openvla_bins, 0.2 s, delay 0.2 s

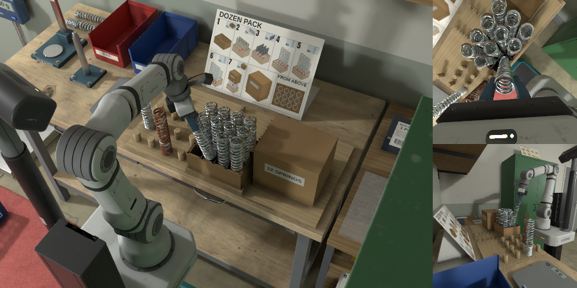R -70 -67 1390, 24 57 78, 27 73 -62, 40. Base. Camera 1300, -5 -64 -77

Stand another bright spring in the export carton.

134 129 132 127 122 133 73 128 128 128
